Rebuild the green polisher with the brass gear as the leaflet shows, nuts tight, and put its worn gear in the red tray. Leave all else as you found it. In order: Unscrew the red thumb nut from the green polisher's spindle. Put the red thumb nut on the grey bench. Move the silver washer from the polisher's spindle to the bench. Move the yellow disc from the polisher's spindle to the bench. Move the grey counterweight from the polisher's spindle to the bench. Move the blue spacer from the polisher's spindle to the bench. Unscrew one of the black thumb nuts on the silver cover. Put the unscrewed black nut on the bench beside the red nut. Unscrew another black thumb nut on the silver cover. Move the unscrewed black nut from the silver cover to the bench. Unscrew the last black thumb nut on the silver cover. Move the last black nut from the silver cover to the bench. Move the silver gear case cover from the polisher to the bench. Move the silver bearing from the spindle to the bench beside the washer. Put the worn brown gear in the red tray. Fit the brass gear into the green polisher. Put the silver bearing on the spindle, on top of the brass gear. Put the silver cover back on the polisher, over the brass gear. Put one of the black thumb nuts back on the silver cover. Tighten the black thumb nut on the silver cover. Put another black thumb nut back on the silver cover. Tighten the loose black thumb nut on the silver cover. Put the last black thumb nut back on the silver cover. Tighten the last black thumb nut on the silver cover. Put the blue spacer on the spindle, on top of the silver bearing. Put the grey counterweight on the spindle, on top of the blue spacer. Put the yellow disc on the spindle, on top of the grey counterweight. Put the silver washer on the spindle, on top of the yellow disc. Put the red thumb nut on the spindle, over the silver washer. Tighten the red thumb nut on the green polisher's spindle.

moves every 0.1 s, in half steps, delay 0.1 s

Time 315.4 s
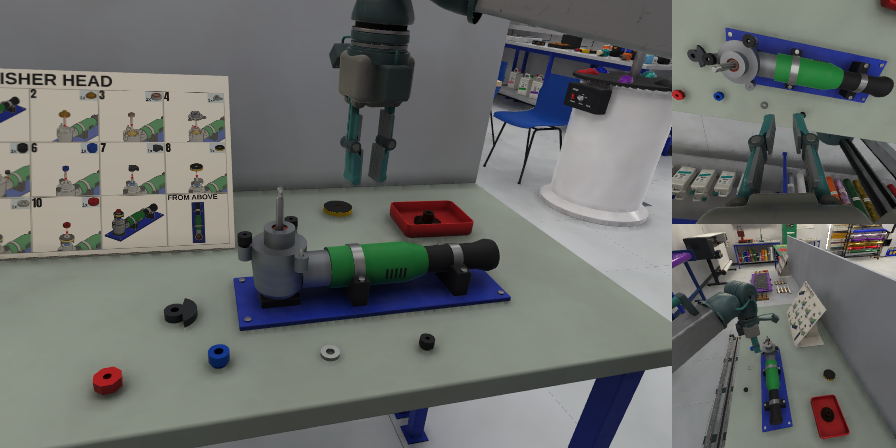C526 R512546389499600500584501555023e535493378

R587538441501358499500
R584562443499364499500
R573588452499382499500
R557608461499404499500
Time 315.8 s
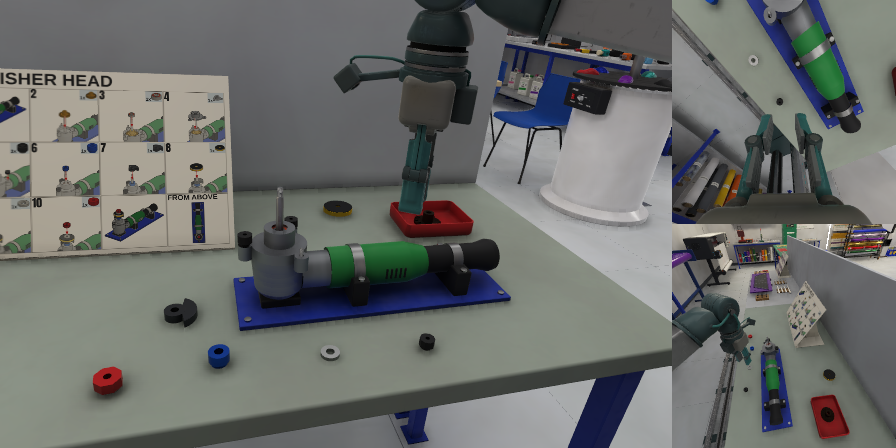C526 R526551380499600500521500598030e549497369

R539626474500434500500
R524632485500458500500
R513628493
R506616497
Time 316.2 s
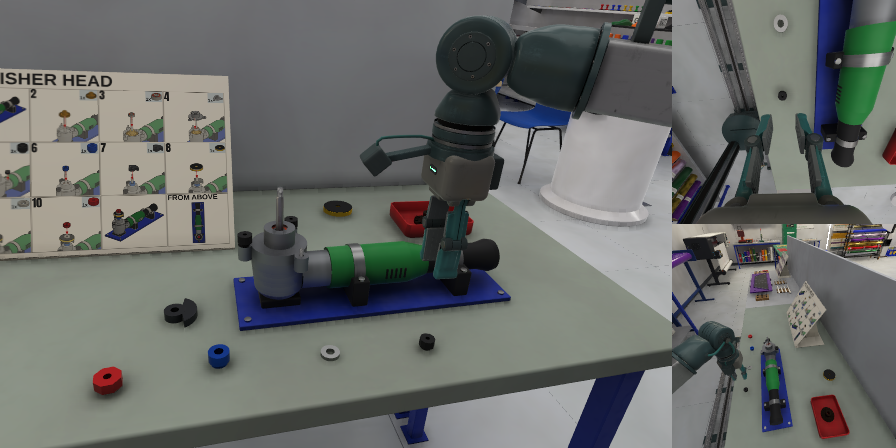C526 R534569374500600500477500597030e556513364

R501594499
R500568500
R500540500
hold
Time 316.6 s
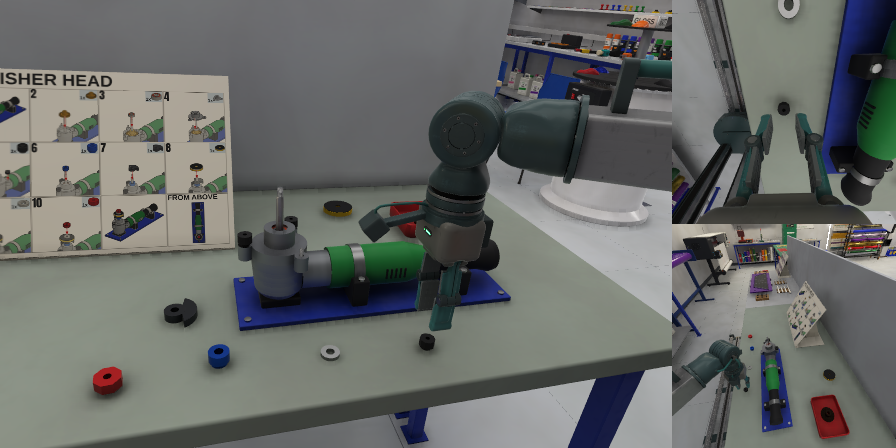C526 R534586374500600500473500596030e557527364

hold
hold
hold
R501516499
R501530499
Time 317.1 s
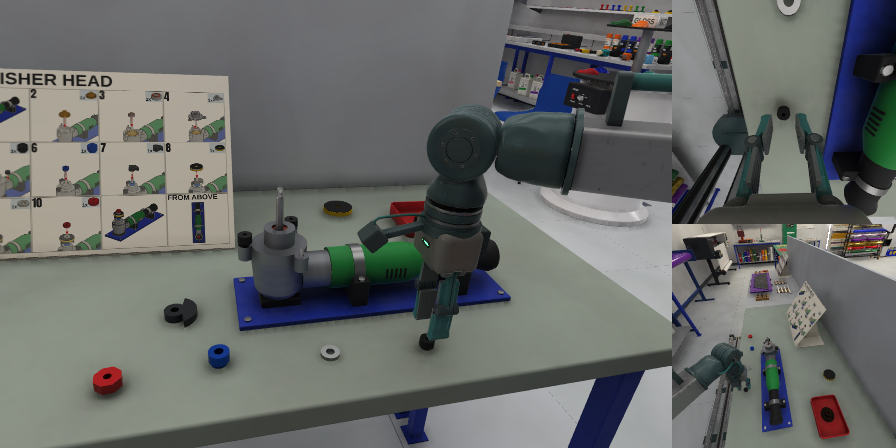C526 R534588374500600500474500596030e557530364

R501540499
R500538500
R500526500
R500514500
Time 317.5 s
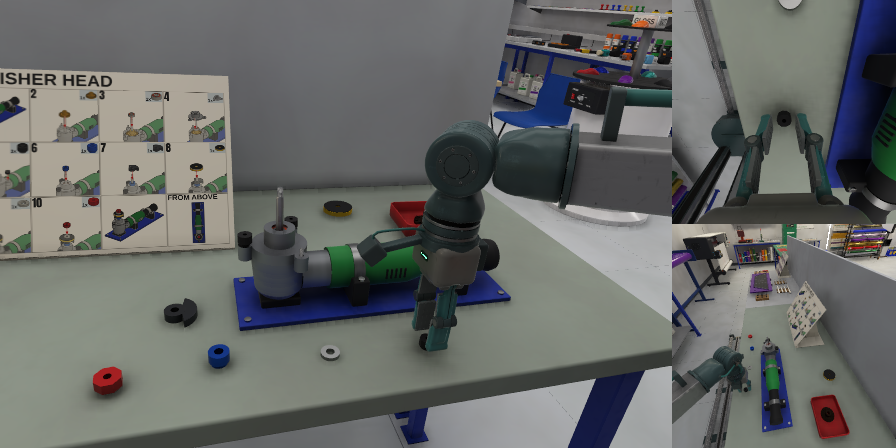C526 R534593374500600500474500596030e557534364

hold
hold
hold
R500500500500498500486
hold
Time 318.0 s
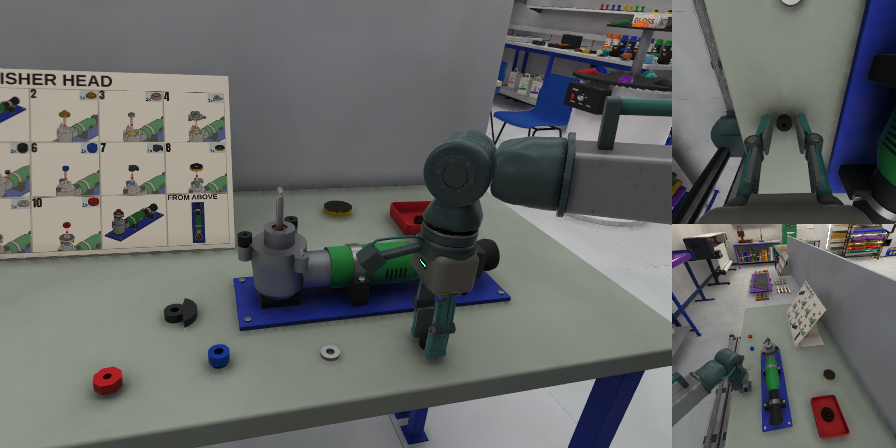C526 R534595374500600500474500596030e557535364

hold
hold
hold
hold
R500488500500502500496
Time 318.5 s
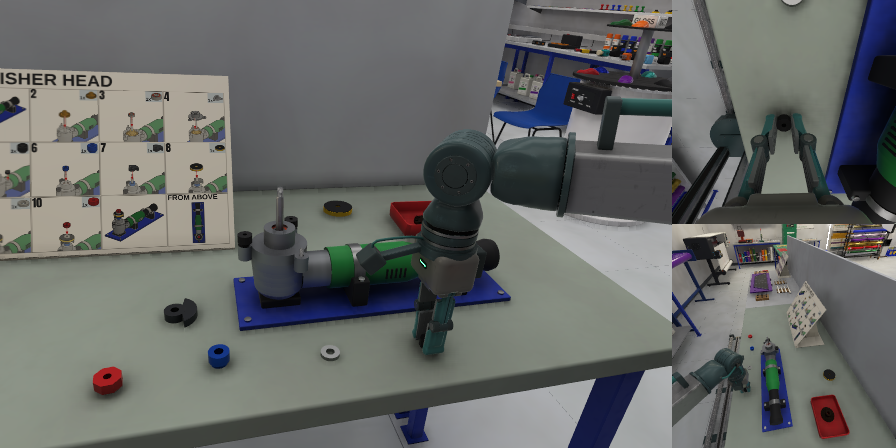C526 R534595374500600500473500596018e557535364

R500468500
R499438501500500500500
R497406500500496500500
R491386503500488500500
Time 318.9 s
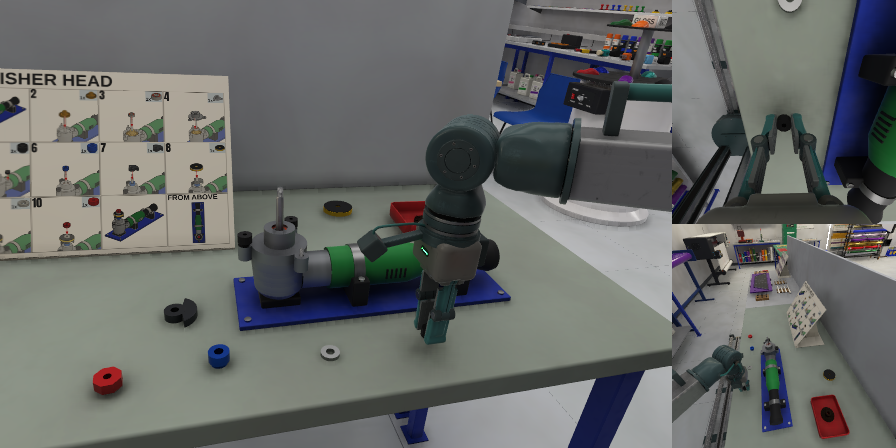C526 R534587374500600500473500596018e557528364

R480374505500474500500
R462378512500452500500
R439388517501424499500
R418408524501398499500
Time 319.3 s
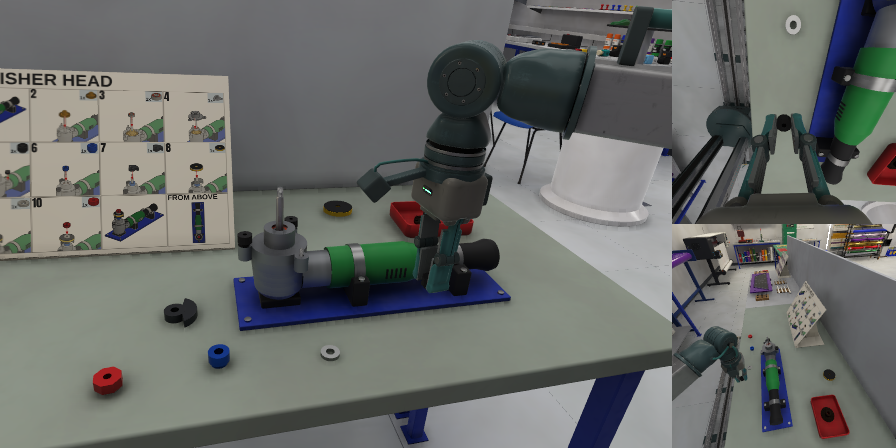C526 R531570375500600500458500591018e555516365

R402432528500378500500
R392458532500368500500
R388478533500362500500
R388490533500360500500
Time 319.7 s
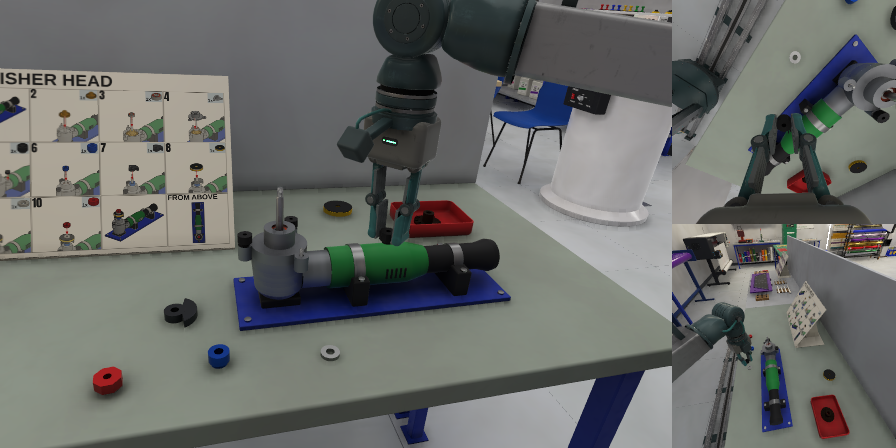C526 R516559380500600500412500547018e541505369

R389496532500360500500
R398506529500370500500
R412520527501388501500
R436532520500418503500
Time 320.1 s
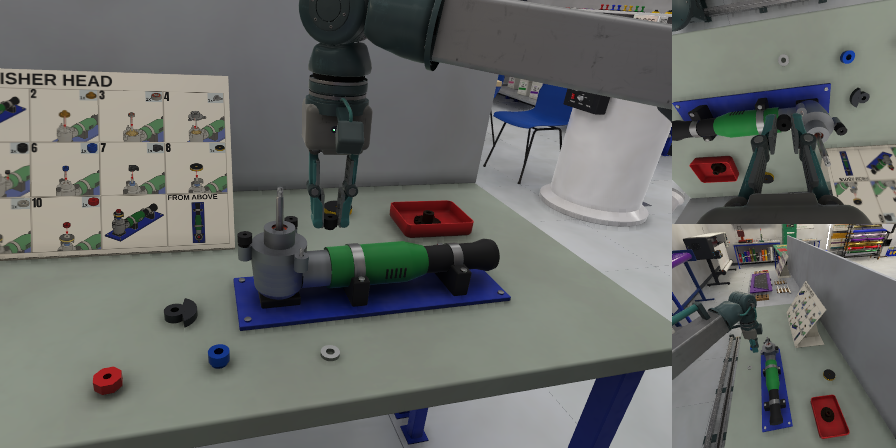C526 R498559385501600500403501474018e523504374

R462538512500452503500
R483538505
R496532501500492500500
R500524500
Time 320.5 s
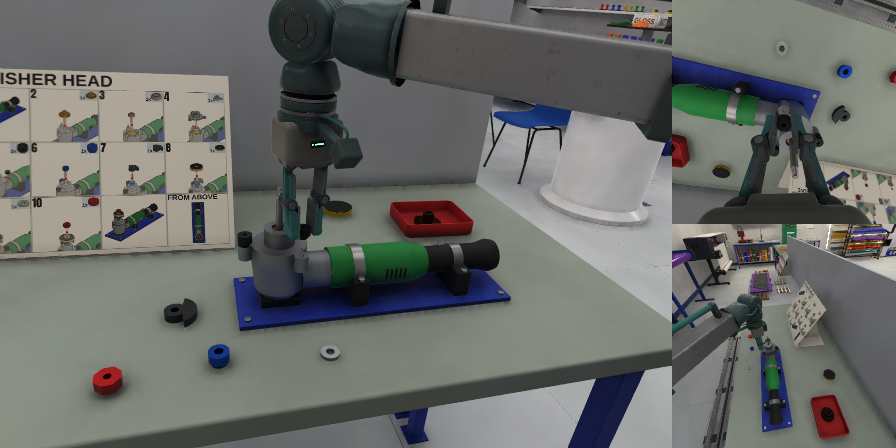C526 R492565387500600500414500449018e515508377

hold
hold
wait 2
R499506501
R497512503
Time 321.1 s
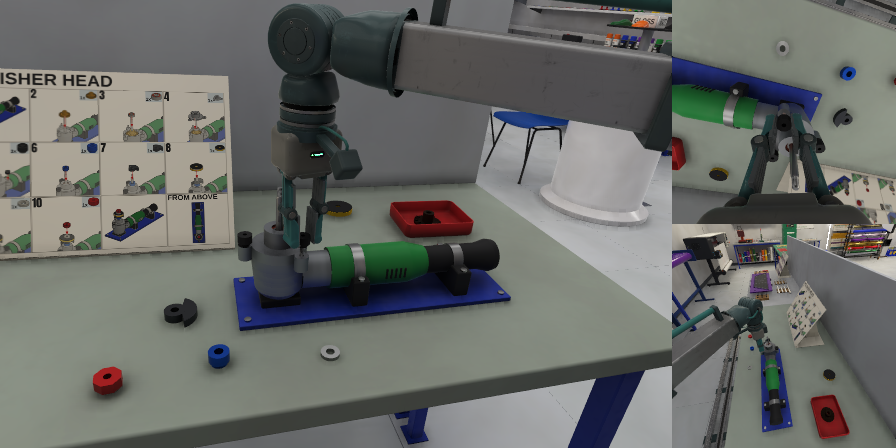C526 R492567387500600500415500448018e515511377

R497520503
R499520501
R500516500
hold
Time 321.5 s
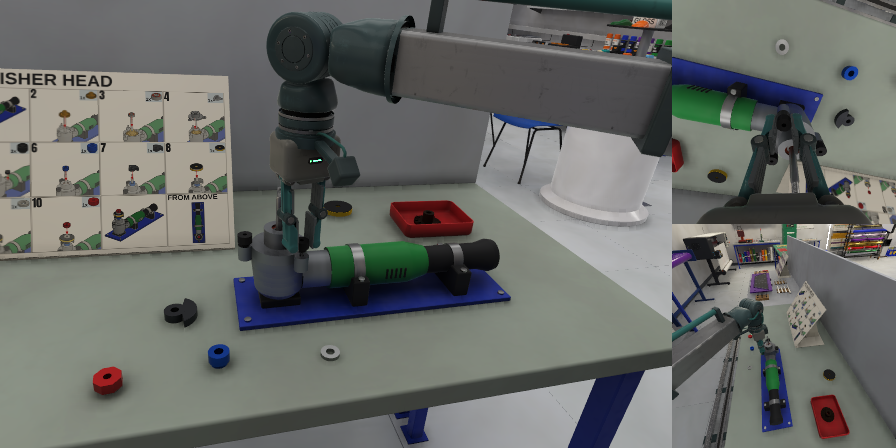C526 R492569387500600500415500448018e515513377

hold
R500504500500548500500
R500504500500598500500
R500504500500640500500
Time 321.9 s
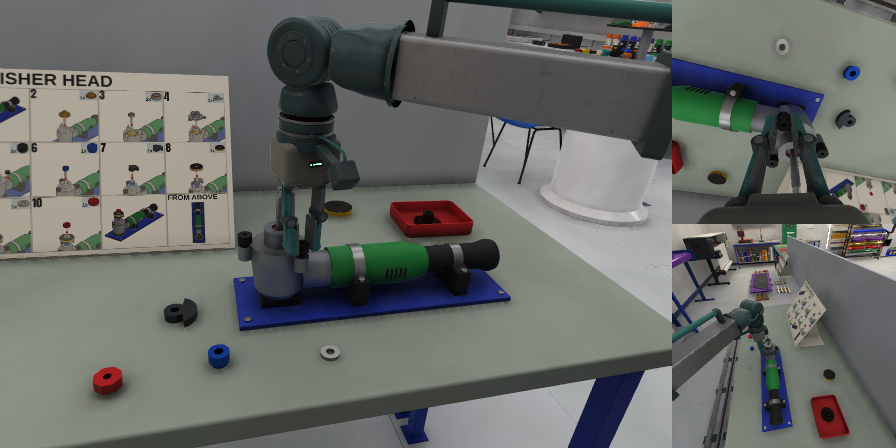C526 R492570387500600500410500457018e515514377

R500504500500656500500
R499504499500660500500
R499504499500662500500
R500504500500662500500
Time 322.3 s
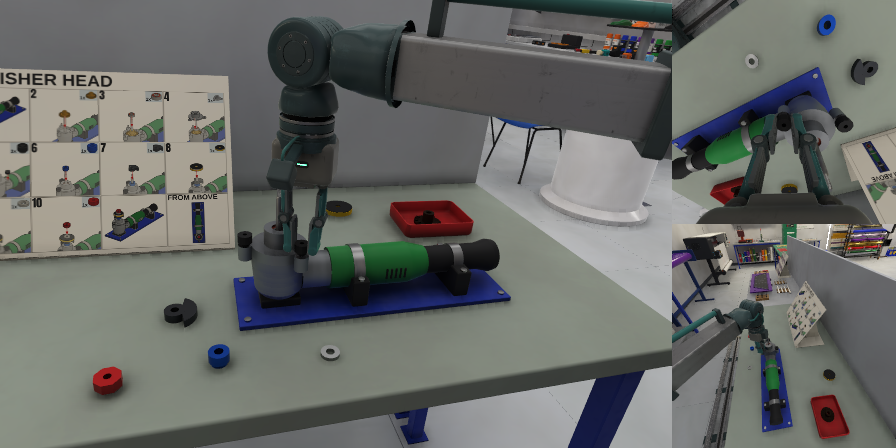C526 R492570387500600500404500527018e515514377

R499504501499664501500
R499504501499662501500
R500504500499662501500
R500504500500662500500
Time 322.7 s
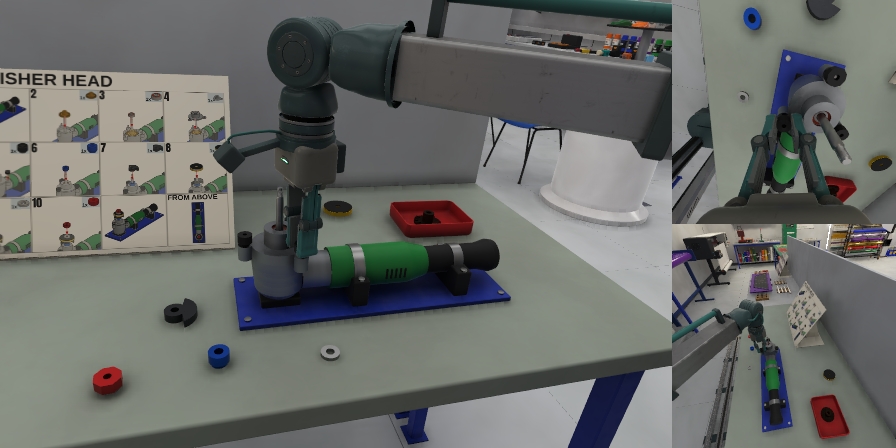C526 R492570387500600500460500591018e515514377

R500504500499664501500
R500504500500664500500
R500504500499664501500
R500504500499662501500
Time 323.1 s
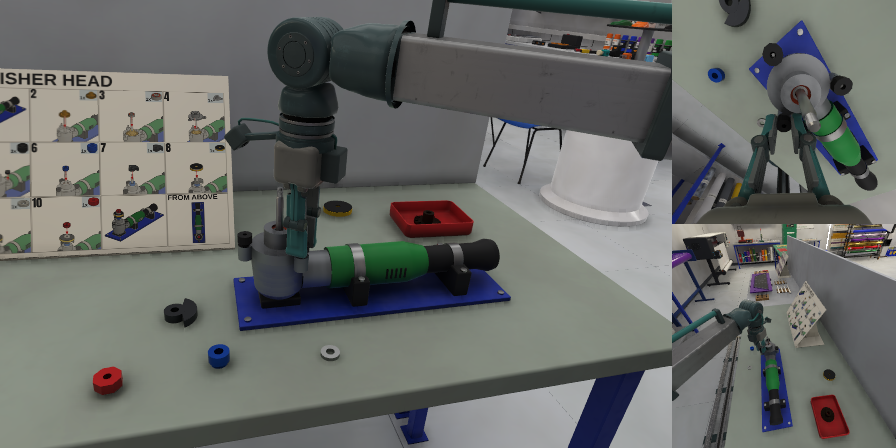C526 R492570387500600501545500589018e515514377

R500504500499656501500
R500504500500618500500
R500504500500574500510
R500504500500536500505
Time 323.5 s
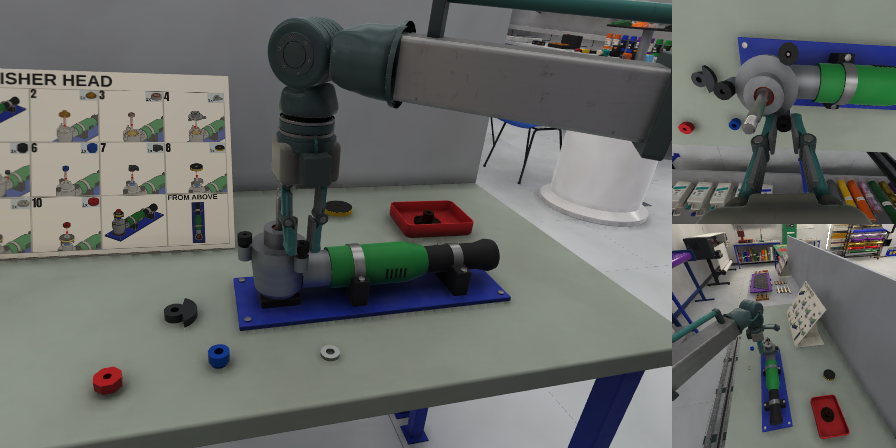C526 R492570387500600501596500527018e515514377

hold
hold
R500500500
hold
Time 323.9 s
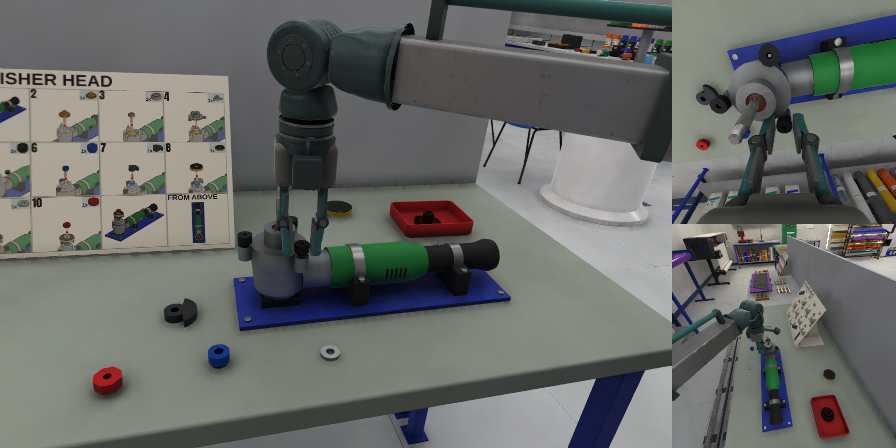C526 R492571387500600501599500512023e515514377

hold
hold
R500490500500452500500
R500480500500404500500
R500474500499364499500
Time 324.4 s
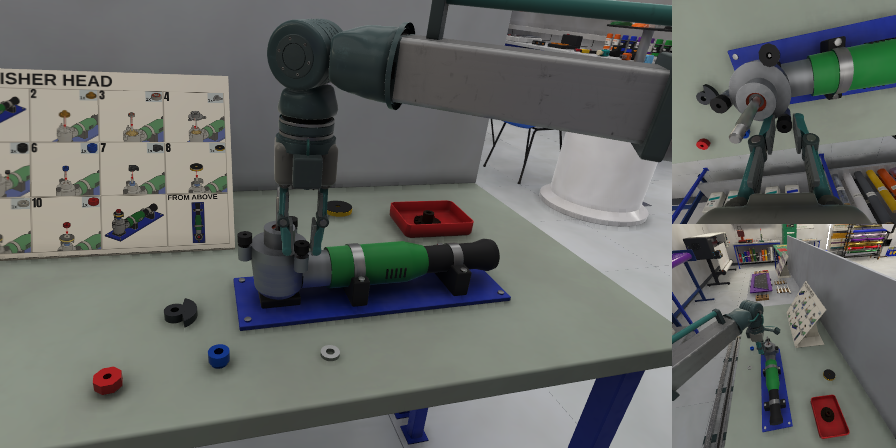C526 R492570387500600501599500516023e515514377

R501474499499350499500
R500478500500346500500
R500482500500344500500
R500486500500342500500
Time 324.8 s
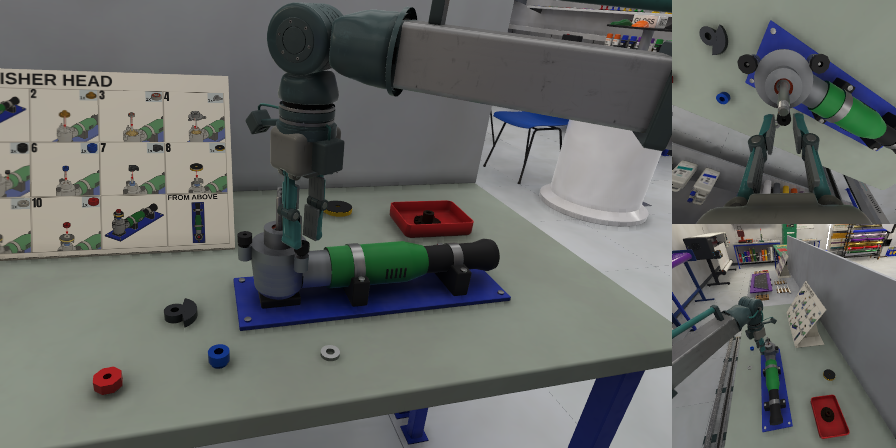C526 R492566387500600500551500586023e515510377

R500492500500342500500
R500498500500344500500
R500500500500344500500
R500500500500344500500
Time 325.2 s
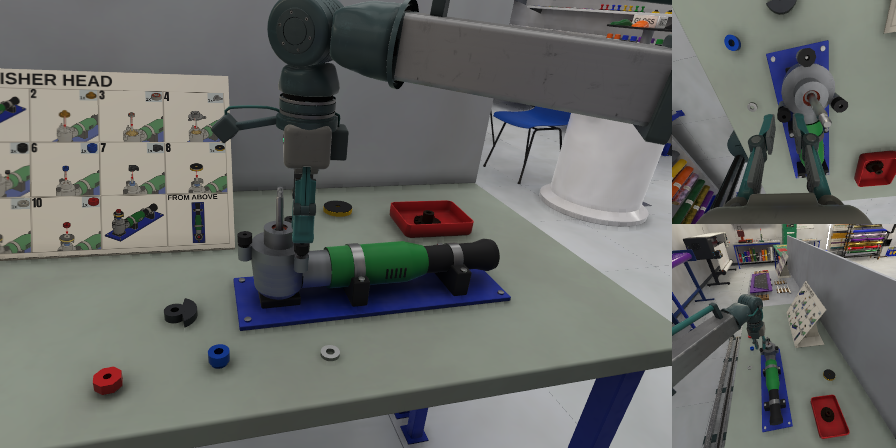C526 R492565387500600500468500595023e515509377

R500500500500344500500
R500500500500344500500
R500500500500344500500
R500500500500344500500
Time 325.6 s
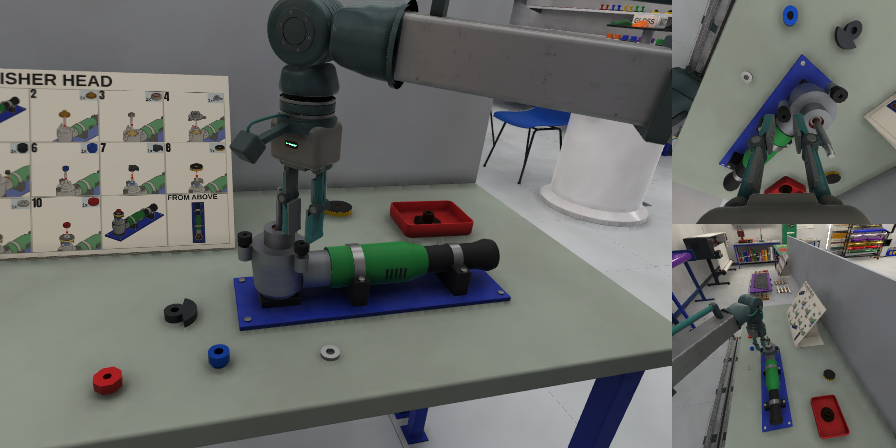C526 R492565387500600500412500548023e515509377

R500502500500344500500
R500516500500342500500
R500530500500346500500
R500534500501378501500
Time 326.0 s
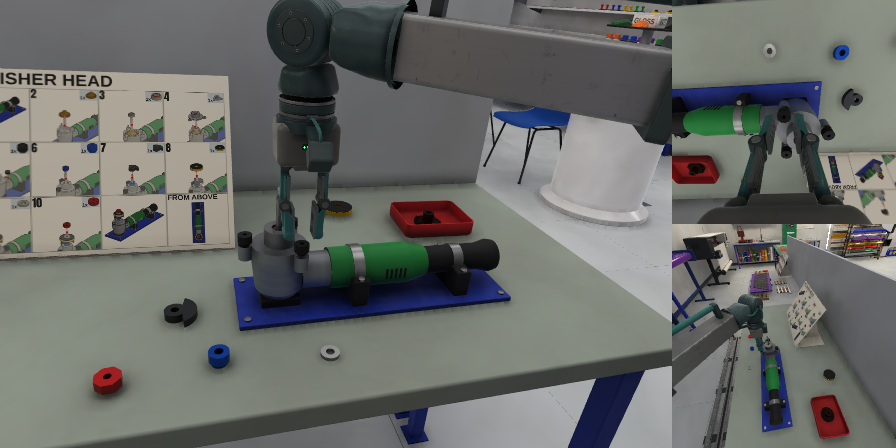C526 R492565387500600500406500465023e515509377

R500526500501416501492
R500514500500456500500
hold
R500504500
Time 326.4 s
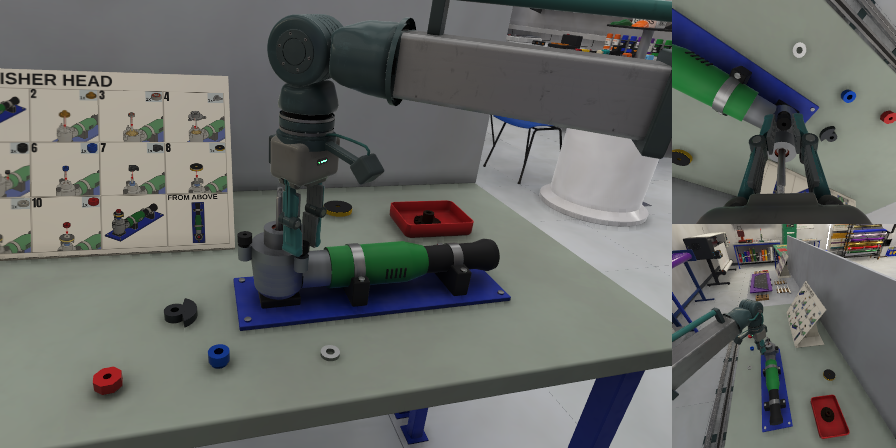C526 R492569387500600500439500421018e515513377

R500504500500506500500
R500504500500548500496
R500504500500596500500
R500504500500634500500
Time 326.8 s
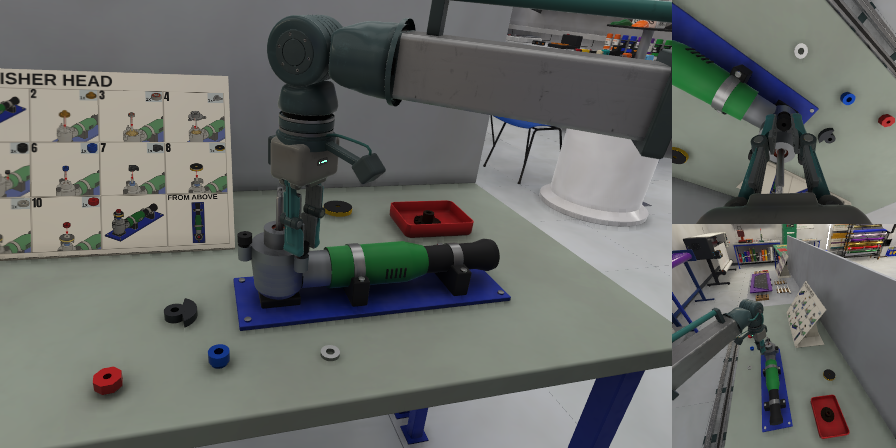C526 R492569387500600500437500422018e515513377

R500504500500652500500
R500504500500658500500
R500504500500660500500
R500504500500662500500
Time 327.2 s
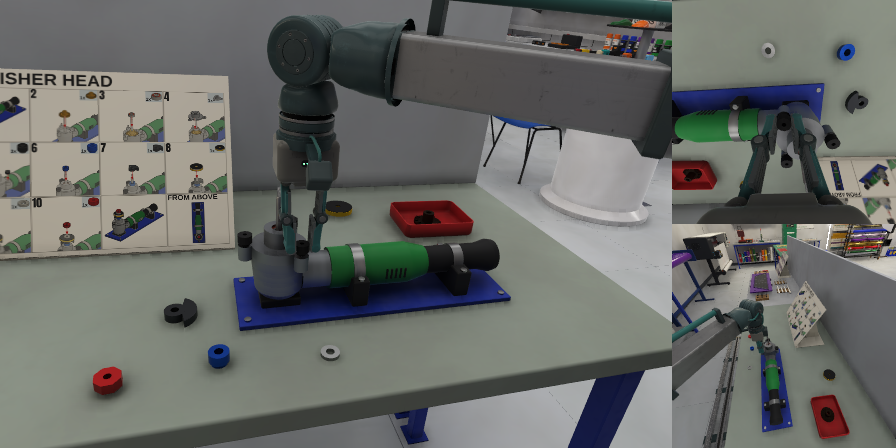C526 R492569387500600500401500486018e515513377

R500504500500662500500
R500504500500662500500
R500504500500662500500
R500504500500660500500
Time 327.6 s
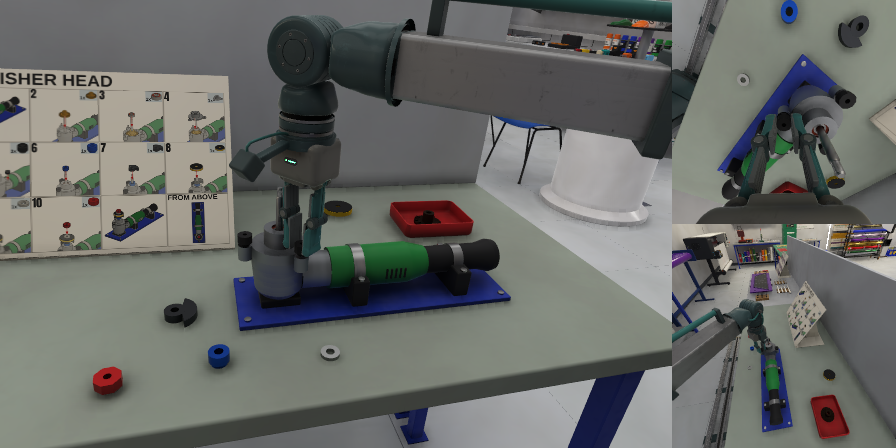C526 R492570387500600500426500567018e515513377

R500504500500660500500
R500504500500660500500
R500504500500662500500
R500504500500662500500
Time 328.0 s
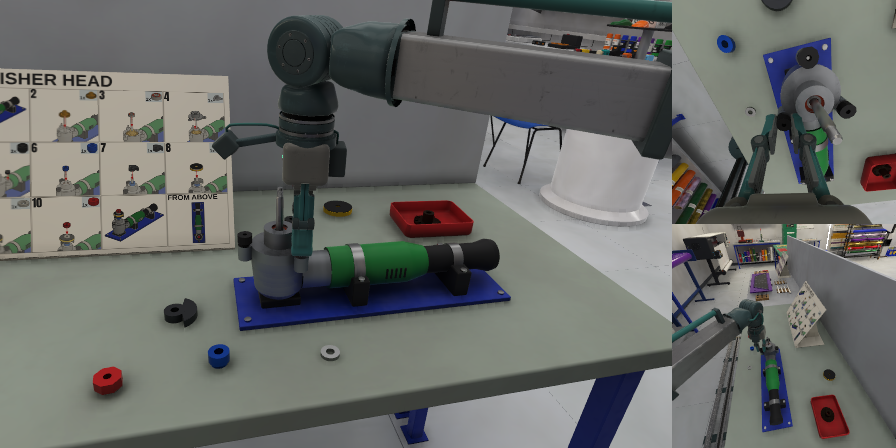C526 R492570387500600500503500600018e515513377

R500504500500662500500
R500504500500662500500
R500504500500654500500
R500504500499618501500
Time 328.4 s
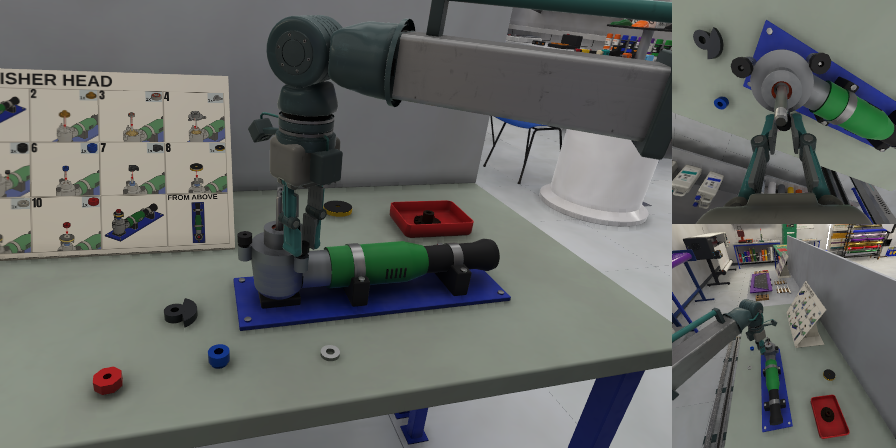C526 R492570387500600500578500562018e515513377

R500504500499574501510
R500504500500536500505
hold
hold
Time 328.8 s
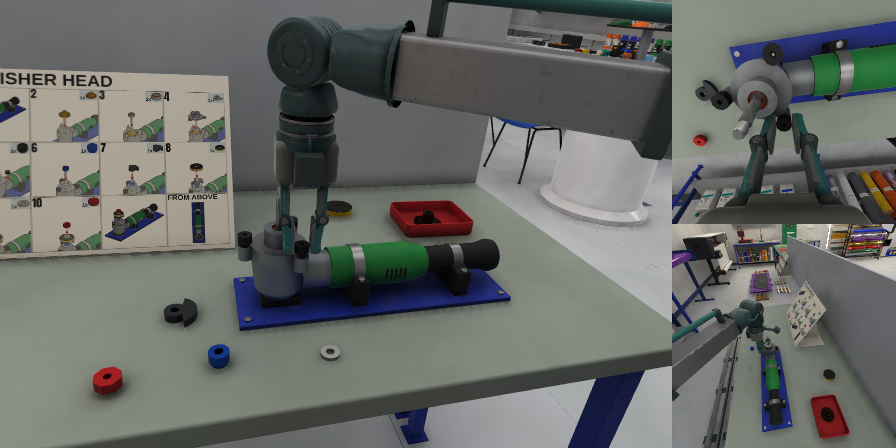C526 R492570387500600500599500514028e515514377

hold
hold
hold
hold
R500492500500454500500
